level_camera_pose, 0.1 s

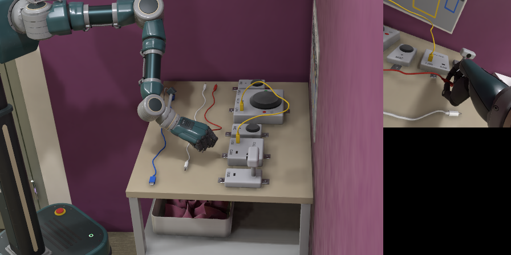R -23 1132 1647, 31 94 14, 89 -24 -40, 0, tips 17 37 105, 19 56 108, 7 45 63, -10 42 56, -22 42 51. Base. Camera 1981, -3 54 84, 100 6 0
R494783662531594514589476460000t500500500i500500500m500500500r500500500l500500500 B500500500

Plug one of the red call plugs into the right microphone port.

R497781668544588517578472444000t503519488i504480486r500499500
